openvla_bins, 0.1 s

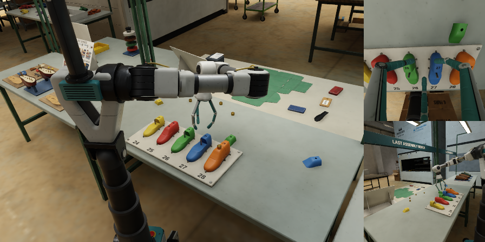R 97 22 1450, -4 90 43, 30 42 -85, 63, tips 0 -38 200, 32 19 200, -33 19 199. Base. Camera 954, -10 -82 -57

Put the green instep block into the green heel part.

149 133 125 125 128 132 92 128 128 128 128 128 128 128 128 128 128 128 128
